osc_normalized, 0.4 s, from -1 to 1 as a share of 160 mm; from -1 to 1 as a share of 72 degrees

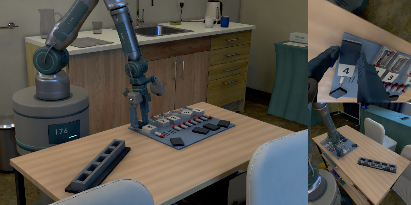R 324 311 35, 6 15 -99, -28 95 12, 53. Base. Camera 1773 -577 697, -80 51 -32, 53 84 2

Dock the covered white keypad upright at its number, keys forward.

[0.077, 0.035, -0.004, 0.059, -0.215, -0.032, -0.17, 0.000, 0.000, 0.000]
